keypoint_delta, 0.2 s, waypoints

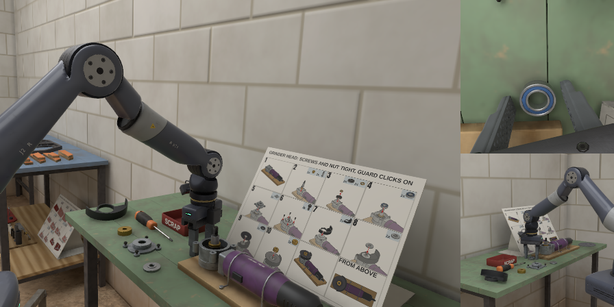R -52 398 842, 1 100 0, 54 0 84, 52. Camera 411, 1 17 98, 100 -6 0

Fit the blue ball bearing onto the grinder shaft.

R500500500522500533478501466
